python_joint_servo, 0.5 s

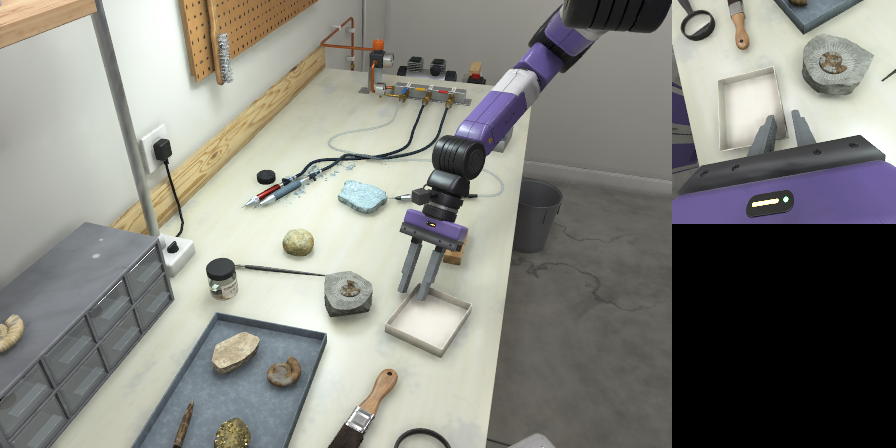R joints 43 68 -147 129 -137 35 -16, 416 204 22, -28 49 -82, 87 50 0, 28. Torso joints 603. Camera -214 661 722, 74 -35 -58, -44 -90 -1
arm.servo_j([0.750, 1.184, -2.560, 2.259, -2.398, 0.618, -0.285])
arm.gripper.move(0.028)
torso.move(0.603)

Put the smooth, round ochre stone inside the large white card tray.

arm.servo_j([0.751, 1.203, -2.540, 2.296, -2.386, 0.639, -0.273])
